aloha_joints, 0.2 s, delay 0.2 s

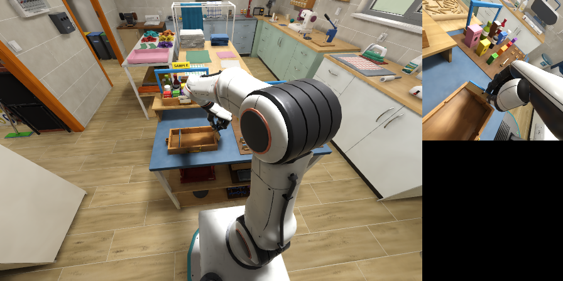R joints -18 10 107 -56 80 86, 577 57 134, 1 13 -99, 24 -96 -12, 0, tips 21 56 176, 34 76 177, 9 76 178, -14 61 79, -31 60 72. Torso joints 484. Base. Camera 18 148 686, 64 -7 -76, -11 -99 0
[-0.309, 0.172, 1.859, -0.970, 1.391, 1.501, 0.00, 0.021, 0.056, 0.176, 0.034, 0.076, 0.177, 0.009, 0.076, 0.178, -0.014, 0.061, 0.079, -0.031, 0.060, 0.072, 0.484, 0.000, 0.000, 0.000]

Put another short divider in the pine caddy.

[-0.464, 0.322, 1.653, -0.949, 1.626, 1.652, 0.00, 0.026, 0.096, 0.157, 0.030, 0.058, 0.170, 0.007, 0.056, 0.167, -0.014, 0.061, 0.080, -0.031, 0.060, 0.072, 0.484, 0.000, 0.000, 0.000]
